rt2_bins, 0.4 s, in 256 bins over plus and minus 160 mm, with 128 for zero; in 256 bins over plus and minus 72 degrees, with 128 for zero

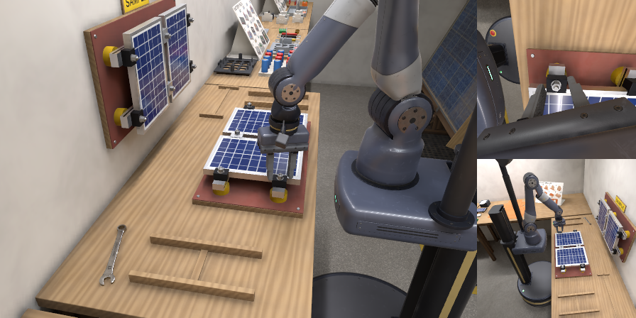R 317 90 92, 0 0 -100, 94 35 0, 40. Base. Camera 258 873 604, 17 -84 -52, -98 -21 1

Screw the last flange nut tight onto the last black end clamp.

0 128 125 138 128 128 127 162 128 128 128
